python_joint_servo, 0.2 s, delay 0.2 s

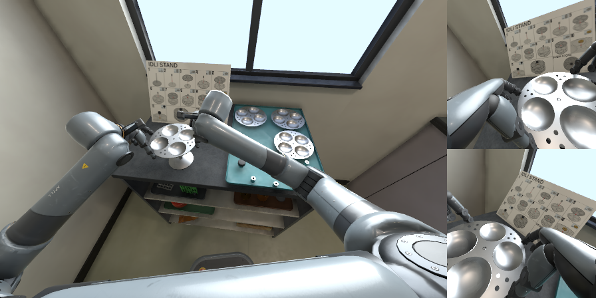R joints 43 21 -44 110 26 -86 66, 559 67 130, -6 30 -95, 99 12 -2, 63, tips 12 -7 123, 28 101 125, 6 44 69, -13 41 62. L joints 9 54 -14 135 34 -83 71, 523 228 129, 8 -29 -95, -95 -33 2, 67, tips 15 12 122, 29 -101 125, 6 -44 69, -13 -41 62. Torso joints 655. Base. Head -5 50. Camera 127 -7 545, 64 -6 -77, -9 -100 0
right.servo_j([0.747, 0.369, -0.776, 1.927, 0.454, -1.499, 1.146])
right.gripper.move(0.063)
right.move_thumb(0.012, -0.007, 0.123)
right.move_index(0.028, 0.101, 0.125)
right.move_middle(0.006, 0.044, 0.069)
right.move_ring(-0.013, 0.041, 0.062)
left.servo_j([0.160, 0.941, -0.247, 2.359, 0.591, -1.451, 1.235])
left.gripper.move(0.067)
left.move_thumb(0.015, 0.012, 0.122)
left.move_index(0.029, -0.101, 0.125)
left.move_middle(0.006, -0.044, 0.069)
left.move_ring(-0.013, -0.041, 0.062)
torso.move(0.655)
base.move(0.000, 0.000, 0.000)
head.move(-0.091, 0.872)

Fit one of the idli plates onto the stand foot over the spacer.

right.servo_j([0.742, 0.366, -0.784, 1.923, 0.448, -1.486, 1.147])
right.gripper.move(0.048)
right.move_thumb(0.016, -0.002, 0.124)
right.move_index(0.029, 0.096, 0.126)
left.servo_j([0.156, 0.936, -0.260, 2.357, 0.582, -1.437, 1.233])
left.gripper.move(0.052)
left.move_thumb(0.018, 0.008, 0.124)
left.move_index(0.028, -0.096, 0.126)
left.move_middle(0.006, -0.044, 0.070)
